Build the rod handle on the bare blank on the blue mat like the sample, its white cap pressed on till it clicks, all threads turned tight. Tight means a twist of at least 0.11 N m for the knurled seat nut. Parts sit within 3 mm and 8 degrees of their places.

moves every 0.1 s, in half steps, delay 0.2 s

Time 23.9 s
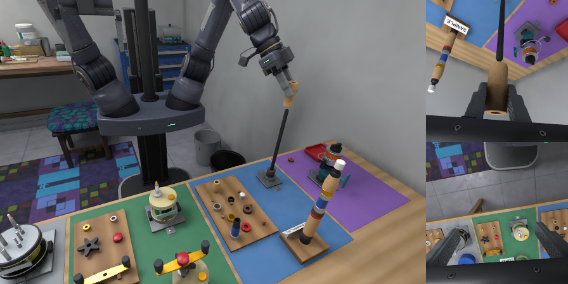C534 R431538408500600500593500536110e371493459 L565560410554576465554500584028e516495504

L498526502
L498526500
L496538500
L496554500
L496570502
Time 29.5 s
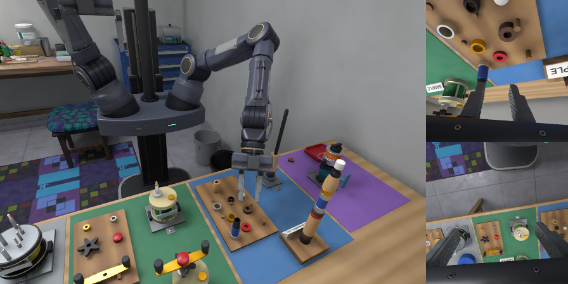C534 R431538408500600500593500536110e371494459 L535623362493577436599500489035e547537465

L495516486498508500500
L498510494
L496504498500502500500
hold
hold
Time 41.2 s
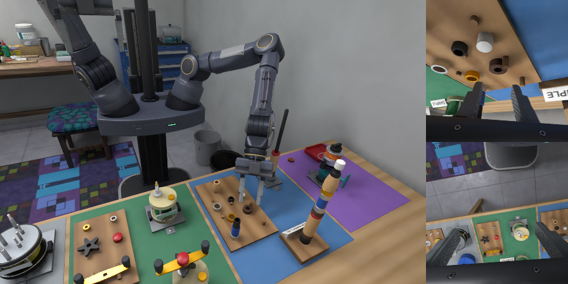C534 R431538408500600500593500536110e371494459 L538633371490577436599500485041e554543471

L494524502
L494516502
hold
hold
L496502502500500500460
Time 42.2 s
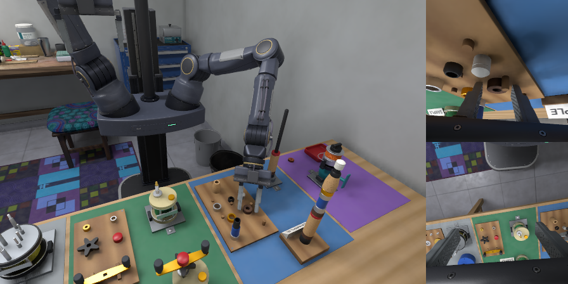C534 R431538408500600500593500536110e371494459 L538641371490577436599500484039e553546468

hold
hold
L494478502
L496454502500498500500
L500434506500494498500
L503428512500488500500
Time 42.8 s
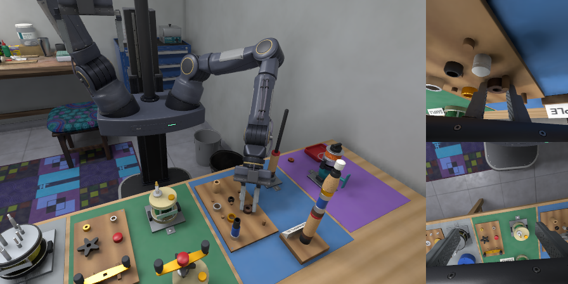C534 R431538408500600500593500536110e371494459 L538639371490577436599500485027e553545468

L511416519500476500500
L518412527500468500500e460412532
L520406529500464498500e452412537
L522410529500462500500
L524408529500462500500
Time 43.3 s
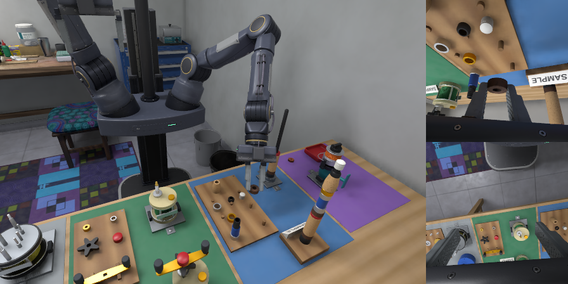C534 R431538408500600500593500536110e371494459 L541619375500576435600500500027e545526474

L524406531500462500500
L522410531502462500500
L522408531500462500500
L522414533500464500500
L524418535500464500500
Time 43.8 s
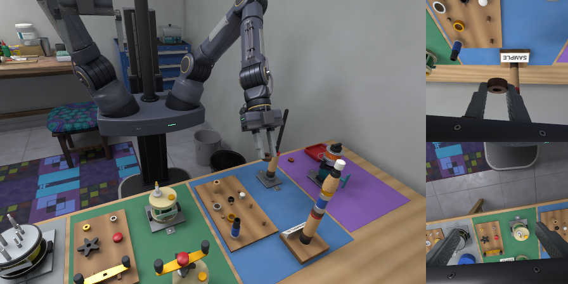C534 R431538408500600500593500536110e371494459 L548594382522576439594500534027e532508484

L524426541500462500500
L527434547500462500500
L529448556500462500500
L532458566502462500500
L530472566502466498500
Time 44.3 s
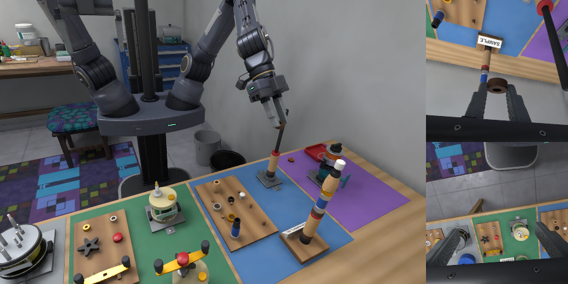C534 R431538408500600500593500536110e371494459 L555574392540576450578500563027e524501494

L528484563500472498500
L519494547500480500500
L512500531500486500500
L505502518
L501502510500496500500
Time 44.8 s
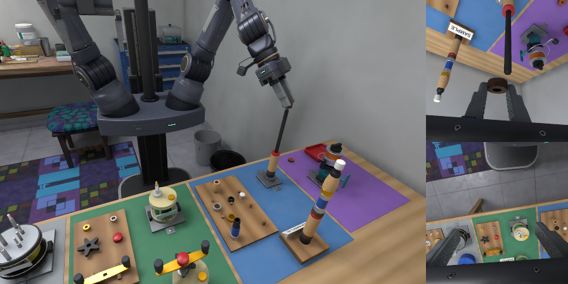C534 R431538408500600500593500536110e371494459 L564566408553576463557500582027e521497503

hold
hold
hold
hold
L498510500
L498520502
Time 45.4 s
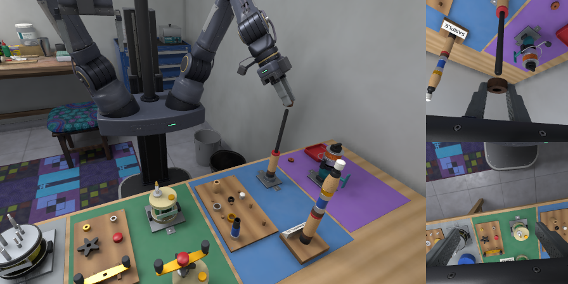C534 R431538408500600500593500536110e371494459 L565567410554576465554500584027e520497504

L496526502
L496526500
L496534500
L496550502
L496566502e521514479
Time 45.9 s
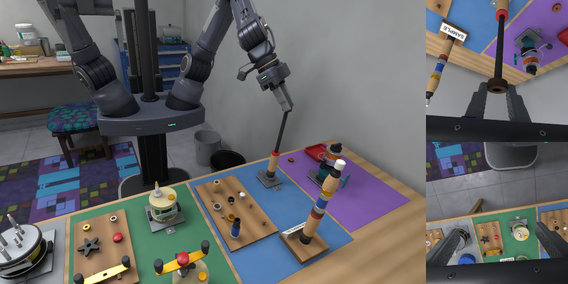C534 R431538408500600500593500536110e371494459 L565572410554576465554500584027e521497502

L496578502
L496584502
L496582502
L496580502
L496580500
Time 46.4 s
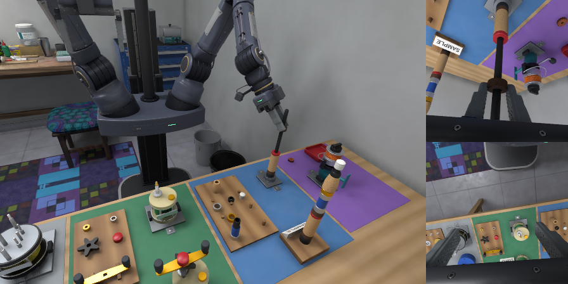C534 R431538408500600500593500536110e371494459 L565590410554576465554500584027e525500495

L496572502
L496558502
L498540502
L498524502502500500514
L496510502
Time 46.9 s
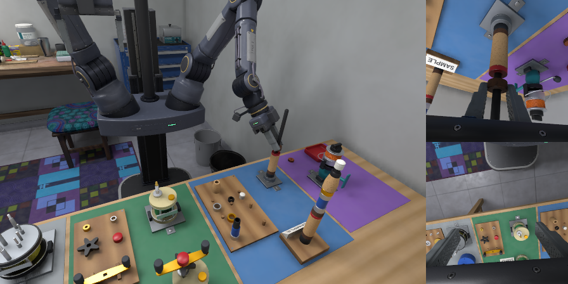C534 R431538408500600500593500536110e371494459 L565608410554576465554500584027e528506485

hold
L496500500
hold
hold
hold
L479498513
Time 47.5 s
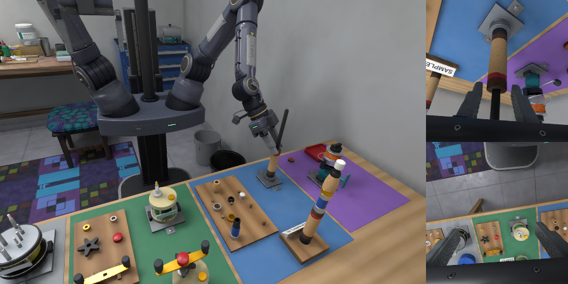C534 R431538408500600500593500536110e371494459 L565610411554577465554500584041e529507483

L457494522500500500497
L438492510498504500500
L429494484500510500500
L425498450500516500500
L422500426500520500500
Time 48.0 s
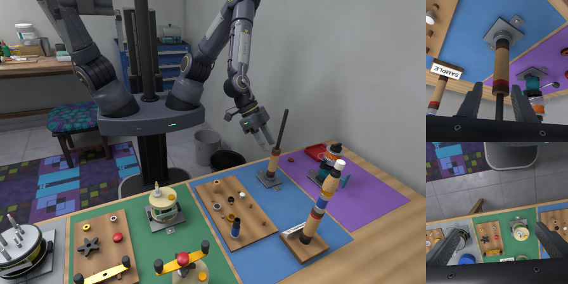C534 R431537408500600500593500536110e371494459 L556609412553576464556500583039e527505484

L421502414500524500500
L423502412500524500500
L427504410500524500500
L430508404500526500500
L444518401500526500500e505542446
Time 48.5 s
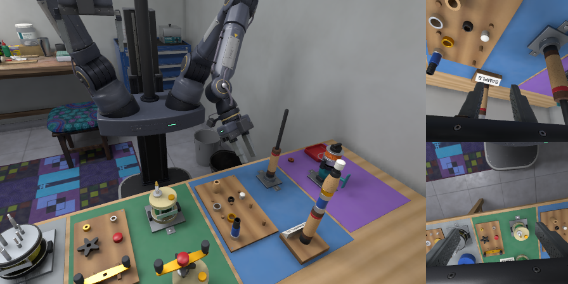C534 R431538408500600500593500536110e371494459 L536609392545577455571500571038e524508473

L456526398498526500500
L474536395498526500500
L488542397498526498500
L503546406500524498500
L509544417500520500500
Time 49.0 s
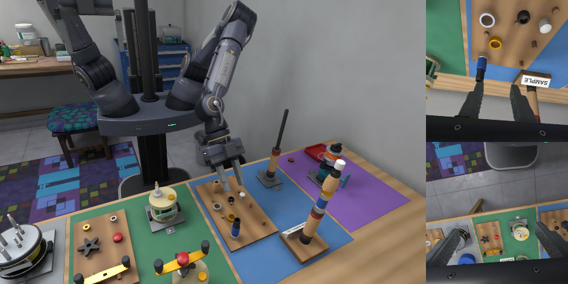C534 R431538408500600500593500536110e371494459 L525615366534577446585500553038e522520457

L511532441498514500500
L508520463498510500500
L505510482498506500500
L501506490
hold
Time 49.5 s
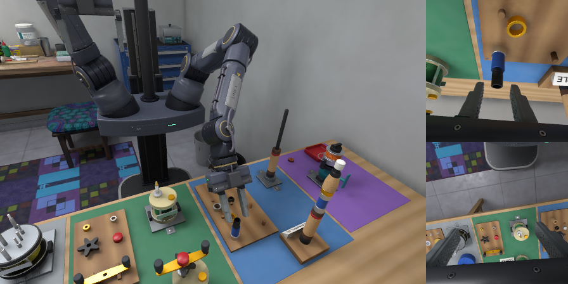C534 R431538408500600500593500536110e371494459 L527624349526577441591499540038e524534446

hold
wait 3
L500500500
hold
hold
hold
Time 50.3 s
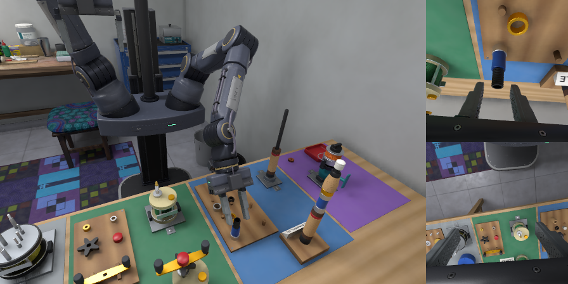C534 R431538408500600500593500536110e371494459 L527624348526576441592500540038e524536446

L496520502
L496540502
L496550502
L498548500
L498538500e512526493
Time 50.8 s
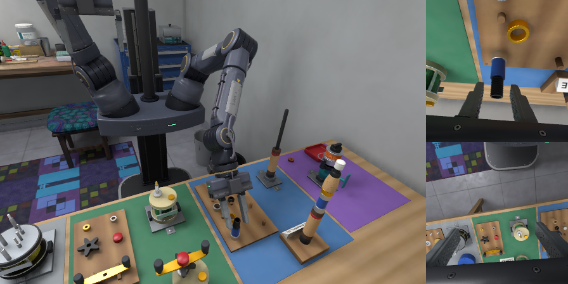C534 R431538408500600500593500536110e371494459 L527630349526576441592500540038e523537444

L498530502
L498516502
hold
L498500500
L498500500500502500462
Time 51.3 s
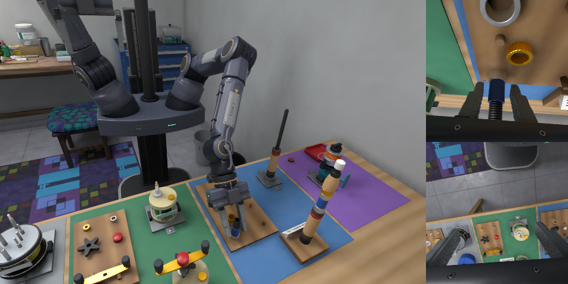C534 R431538408500600500593500536110e371494459 L527637348526576441592500540038e523543442

hold
L498500502
hold
hold
hold
hold
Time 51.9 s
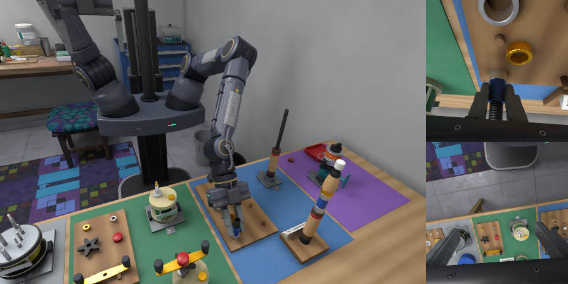C534 R431538408500600500593500536110e371494459 L527637348525576441592500539022e523542442

hold
L498478500
L498454502
L503434514500496500500
L508428528500492500500
L517420545500488500500
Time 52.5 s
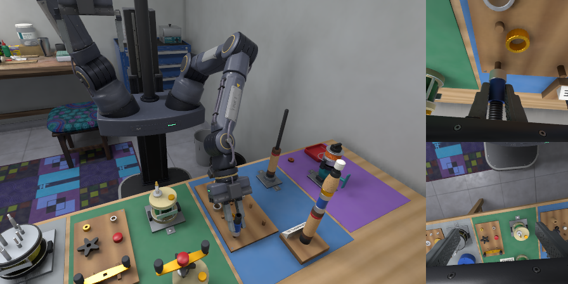C534 R431538408500600500593500536110e371494459 L528632348525576441592500539021e524540443

L524422561500484498500
L530418570500480498500
L528420571502480500500e518440573
L528416571502480500500
L528420569502482500500
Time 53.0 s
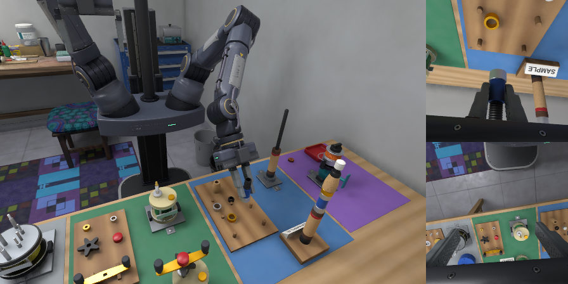C534 R431538408500600500593500536110e371494459 L534610363534576444586500551021e525523456

L528420569500482500500
L530418570500480500500
L530418570500480500500
L528418571500480500500
L530422570500482500500
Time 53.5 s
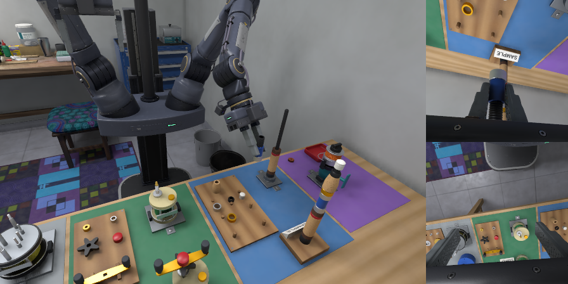C534 R431538408500600500593500536110e371494459 L542588381542576451576500565021e525508475

L534424572500480500500
L544430572502478500500
L552440571502478500500
L558456565500482500500
L557470555500484500500
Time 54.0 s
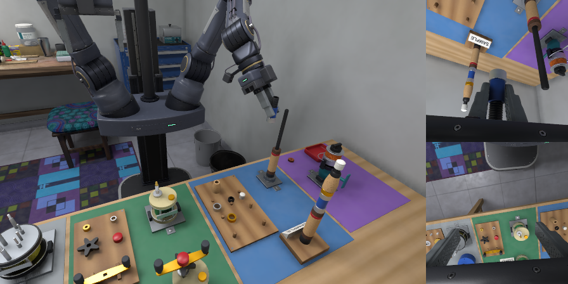C534 R431538408500600500593500536110e371494459 L552569399550576459563500578021e522500495

L544484540500488500500
L529492524
L515498511500496498500
L506500506
L500502502
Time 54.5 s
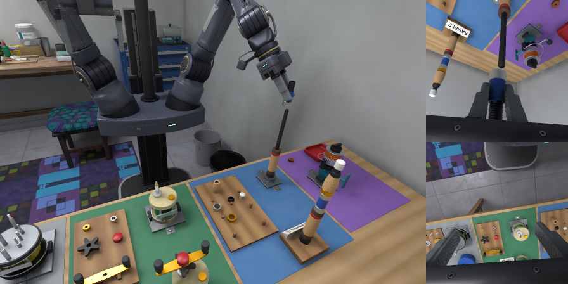C534 R431538408500600500593500536110e371494459 L564563410554577465555500584021e520497505

hold
hold
L496500500
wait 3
L494500500
hold
hold
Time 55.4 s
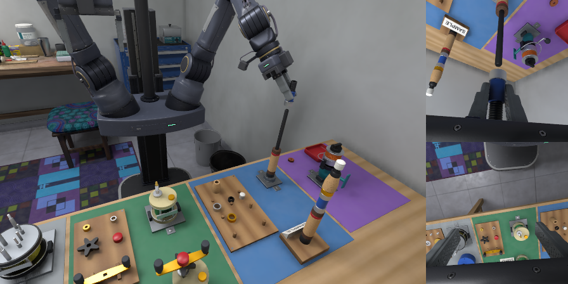C534 R431538408500600500593500536110e371494459 L565563410554576465554500584021e520497505

hold
L496512500
L496522500
L498524500
L498522502
L496530502
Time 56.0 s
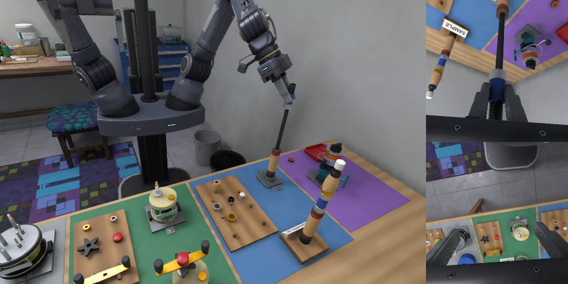C534 R431538408500600500593500536110e371494459 L565566410554576465554500584021e521497504

L496542500
L496558500
L496570502
L496578502e525514475
L496578500
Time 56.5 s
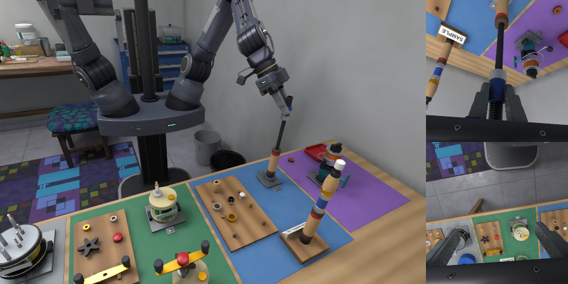C534 R431538408500600500593500536110e371494459 L565576410555576465554500584021e522498501

L496578500
L496574500
L496564502
L496554502
L496536500
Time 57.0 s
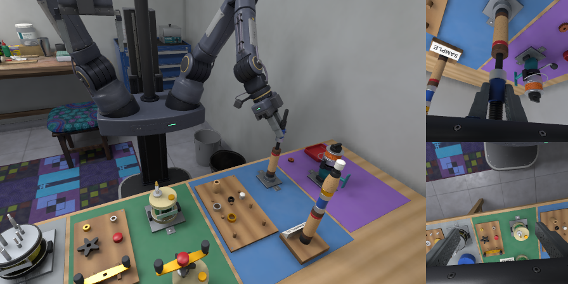C534 R431538408500600500593500536110e371494459 L565596410554576465554500584021e527502492

L496524500500500500520
hold
hold
hold
hold
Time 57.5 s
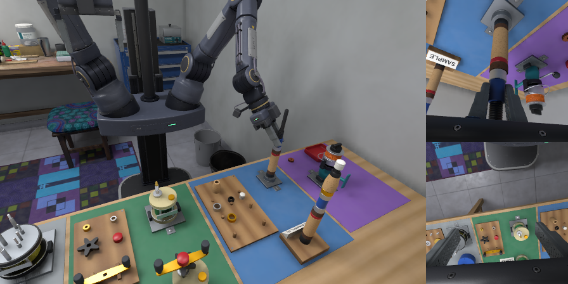C534 R431538408500600500593500536110e371494459 L565603410554576465554500584021e529505487

hold
L498500502
hold
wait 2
L479498511
L457496522
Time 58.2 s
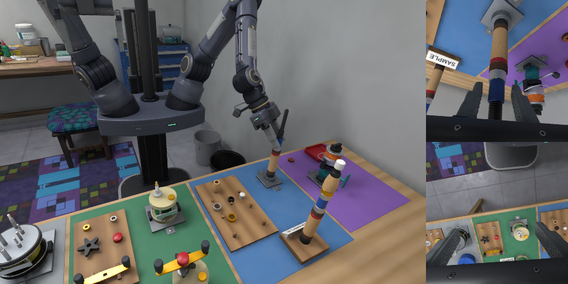C534 R431538408500600500593500536110e371494459 L565603410554576465554500584041e529505487

L439502516500506500500
L432516498500512500500
L426536470500520500500
L423550448500524500500
L420556434500528500500
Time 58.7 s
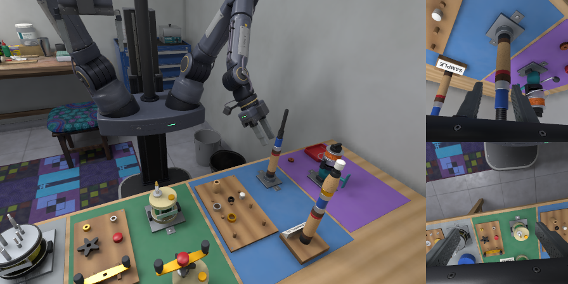C534 R431537408500600500593500536110e371494459 L554604413553576463558500582041e526503488

L422556430500528500500
L426550430500528500500
L428548426500530500500
L429546420500530500500
L433544420500530500500
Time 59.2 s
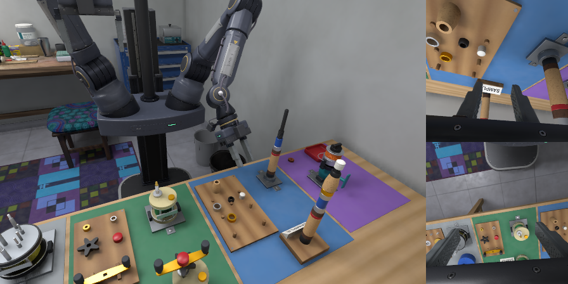C534 R431538408500600500593500536110e371494459 L535617397543576452575500566041e527512470

L438540423500528500500
L446534433498524500500
L461522452498518500500
L474514469500512500500
L485508485500506500500
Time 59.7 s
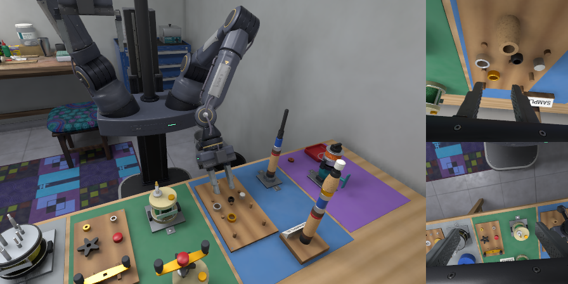C534 R431538408500600500593500536110e371494459 L520628378530577444588499547041e524524454

L491504490
L496502496500502500500
hold
hold
hold
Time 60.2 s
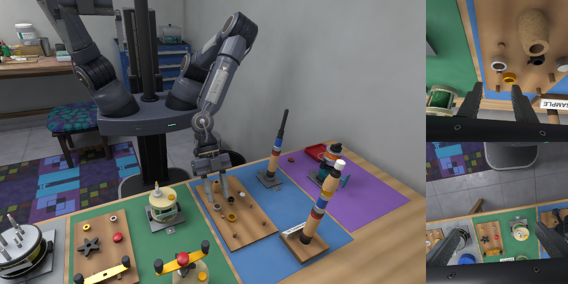C534 R431538408500600500593500536110e371494459 L515631372526577441592500540041e523527451

hold
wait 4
L498516500
L498532500
L498540500
L498534500
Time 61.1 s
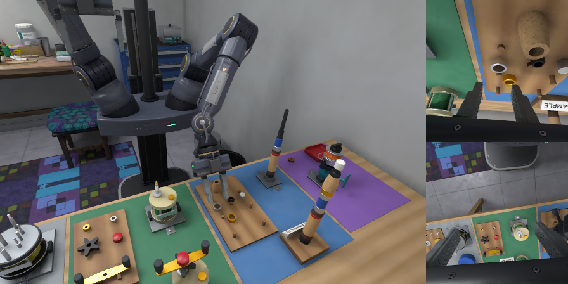C534 R431538408500600500593500536110e371494459 L515633372525577441592500539041e523528451

L498530502
L498524502
hold
L498504500
hold
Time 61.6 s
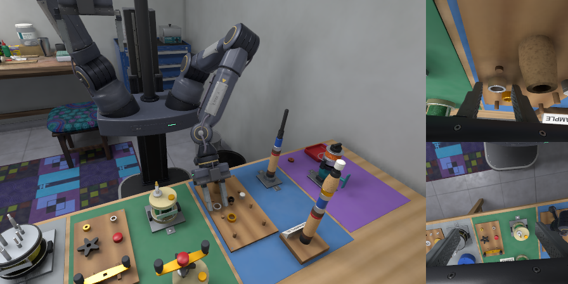C534 R431538408500600500593500536110e371494459 L515641372525577441592500539041e525534447

L498502500500500500460
hold
L498500500
hold
hold
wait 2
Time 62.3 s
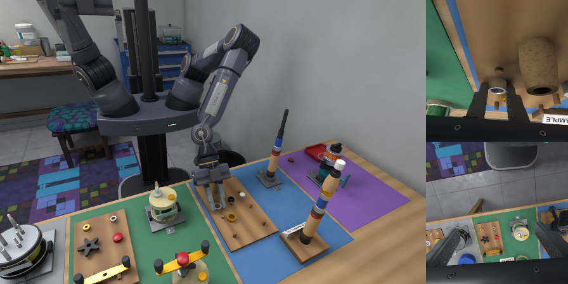C534 R431538408500600500593500536110e371494459 L516641372525577441592500539025e525535447

hold
L496478500
L498454502
L502434508498496498500
L511428517500494498500
L522422531500488500500
L535416544500484500500
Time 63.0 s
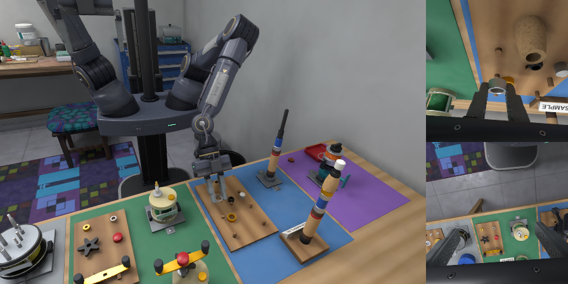C534 R431538408500600500593500536110e371494459 L516631373527576441591500541025e524528451

L537414552500482500500
L537416552500482500500
L537414550500480500500
L539414550500480500500
L537414550502482500500
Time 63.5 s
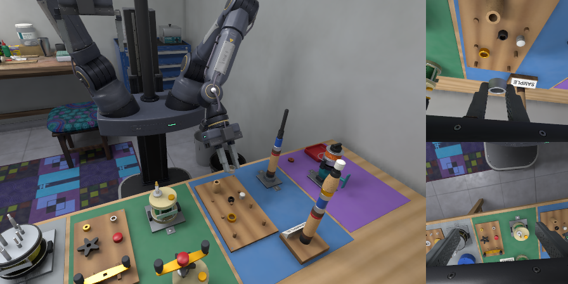C534 R431538408500600500593500536110e371494459 L525609385534576445585500553025e524512467

L537416552502482500500
L537414552500480498500
L539418550500480498500
L547420547500480500500
L557424545500480500500
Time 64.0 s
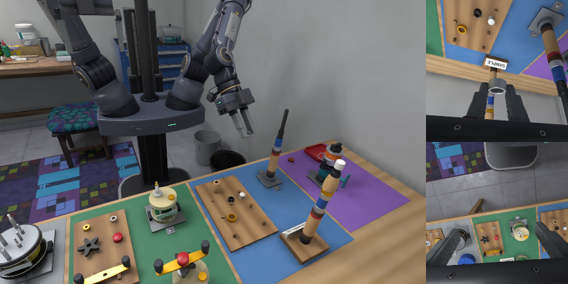C534 R431538408500600500593500536110e371494459 L536586398544576452574500567025e522501488

L568434540500480500500
L578446536500478500500
L582462527500480500500
L571478516500484498500
L551490509500490498500
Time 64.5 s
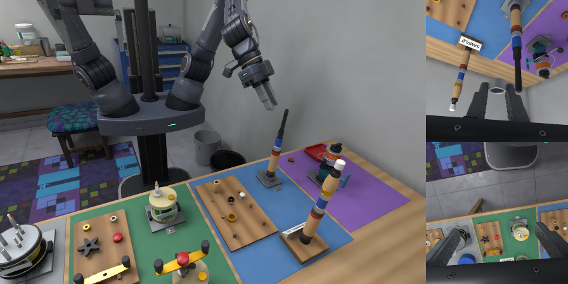C534 R431538408500600500593500536110e371494459 L554569409551577461560500580025e520497504

L532496504500492498500
L518500503
L508500502
L500500500500500500500
hold
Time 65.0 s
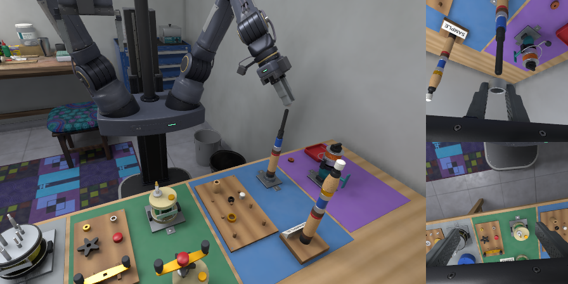C534 R431538408500600500593500536110e371494459 L565567411555576465554500584025e521497504

hold
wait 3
L494502500
hold
hold
hold
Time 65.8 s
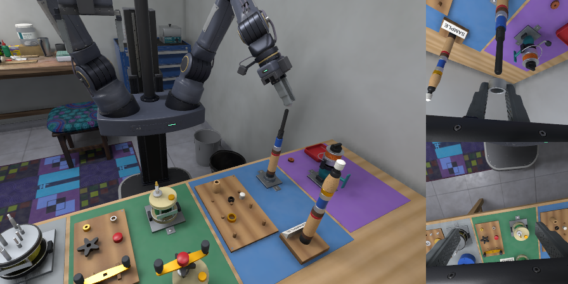C534 R431538408500600500593500536110e371494459 L565567410554576465554500584025e521497504

L498516500
L498534500
L498554502
L496566502
L496572502
L496570500
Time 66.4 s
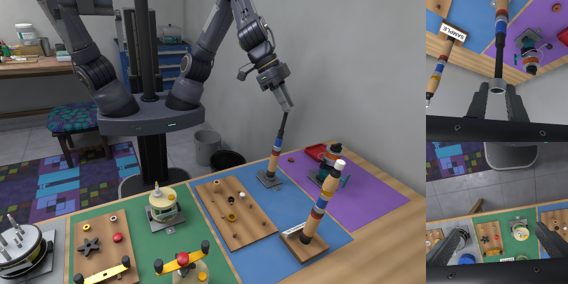C534 R431538408500600500593500536110e371494459 L565573410554576465554500584025e521498502

L498554500
L496536500
L496522502
L496518502
L496522500
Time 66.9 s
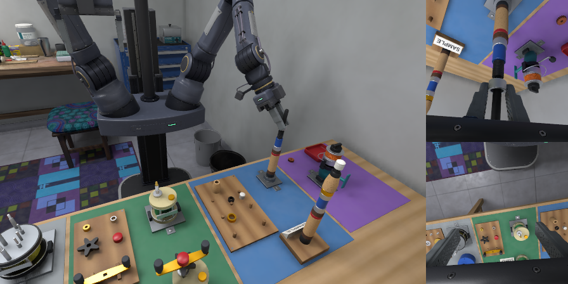C534 R431538408500600500593500536110e371494459 L565588410554576465554500584025e524500495

L496528500
L498528500
L498526502500500500516
L496516502
hold
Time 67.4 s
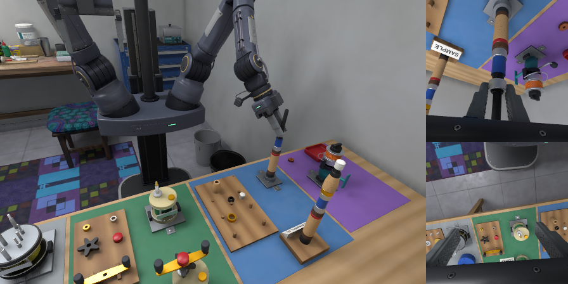C534 R431538408500600500593500536110e371494459 L565593410554576465554500584025e525501492

L496502500
hold
hold
hold
hold
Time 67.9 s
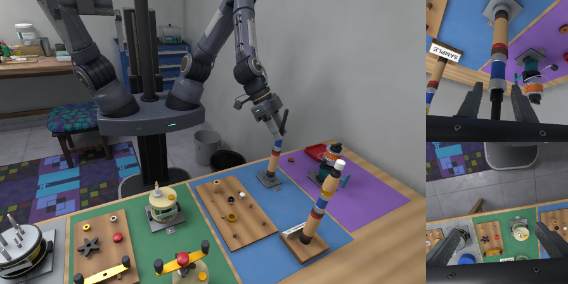C534 R431538408500600500593500536110e371494459 L565596410554576465554500584041e525502491

L479496513
L461494522
L445502515502498504500
L438516500507498510500
L434534472509496518500e516518461
L435548448511496521500e522534437
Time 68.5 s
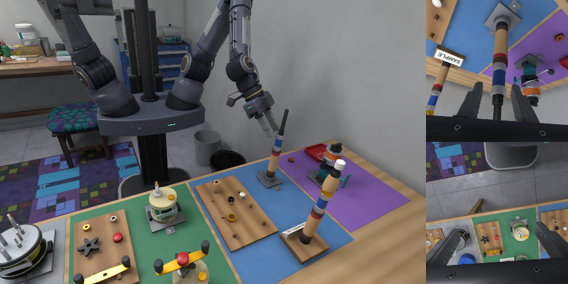C534 R431537408500600500593500536110e371494459 L557596413553578466554500584041e524500493

L438558431513496523500
L444556429513496523500
L450554427513496525500
L452556425516494527500
L458558424516494527500
